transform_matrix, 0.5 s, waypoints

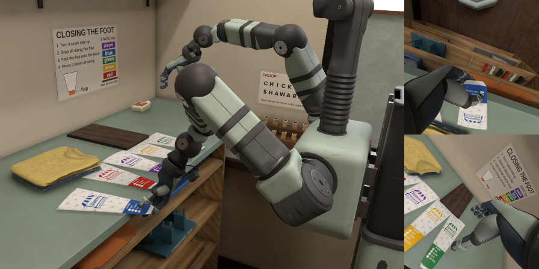R 591 -193 1028, 0 0 -100, 100 0 0, 79, tips 13 -6 104, 18 86 105, 3 86 105, -10 86 102. L 458 190 803, 42 81 -41, -10 49 87, 26, tips 12 -20 104, 18 -58 105, 4 -59 105, -9 -62 100. Base. Camera -26 896 1331, 39 -85 -35, -90 -44 4
right matrix: 0.000 1.000 -0.002 0.591 1.000 0.000 0.001 -0.193 0.001 -0.002 -1.000 1.028; gripper: 0.079; thumb: 0.013 -0.006 0.104; index: 0.018 0.086 0.105; middle: 0.003 0.086 0.105; ring: -0.010 0.086 0.102
left matrix: -0.901 -0.103 0.421 0.458 0.323 0.489 0.811 0.190 -0.289 0.866 -0.407 0.803; gripper: 0.026; thumb: 0.012 -0.020 0.104; index: 0.018 -0.058 0.105; middle: 0.004 -0.059 0.105; ring: -0.009 -0.062 0.100
base: 0.000 0.000 0.000

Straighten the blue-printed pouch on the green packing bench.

right matrix: 0.000 1.000 -0.002 0.592 1.000 0.000 0.001 -0.195 0.001 -0.002 -1.000 1.028; gripper: 0.080
left matrix: -0.912 -0.096 0.400 0.454 0.291 0.536 0.793 0.143 -0.290 0.839 -0.460 0.839; thumb: 0.013 -0.020 0.104; index: 0.018 -0.059 0.105; ring: -0.011 -0.065 0.103
